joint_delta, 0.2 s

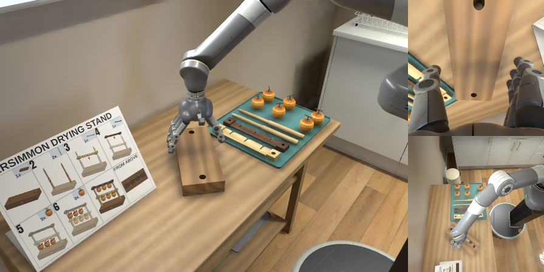R joints -23 73 19 67 -41 51 -23, 618 373 906, 0 0 -100, 52 85 0, 152, tips 0 -92 176, 30 90 178, 0 90 178, -30 90 178. Torso joints 975. Camera -125 995 1622, 61 -54 -58, -66 -75 1

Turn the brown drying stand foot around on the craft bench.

R501513500494502489500500t500500500i500500500m500500500r500500500
